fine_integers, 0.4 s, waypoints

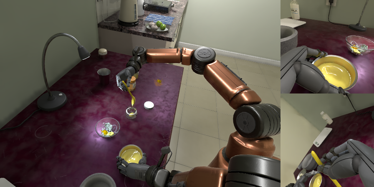R 467 -390 201, -19 98 -6, 94 16 -30, 0, tips 13 32 104, 18 45 105, 3 44 106, -11 43 102. L 443 -161 34, 12 -81 -57, -99 -14 0, 81, tips 15 10 103, 19 -90 104, 4 -84 106, -10 -81 102. Camera 480 164 634, -10 -76 -65, -99 7 8
46698,-38999,20148,-12660,-11206,-8163,2,1253,3209,10449,1829,4508,10524,278,4434,10586,-1064,4341,10182,44259,-16088,3355,17800,-15347,9219,8060,1496,1008,10303,1941,-9038,10376,390,-8403,10580,-1044,-8149,10217

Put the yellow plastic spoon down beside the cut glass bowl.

46767,-38000,20348,-12473,-12422,-7895,0,1443,6111,8948,1590,2556,9527,358,3749,10273,-1031,4016,10055,46223,-16719,2855,20606,-12820,10468,6723,1097,211,10414,1660,-7840,10675,498,-8002,10598,-1008,-8183,10300
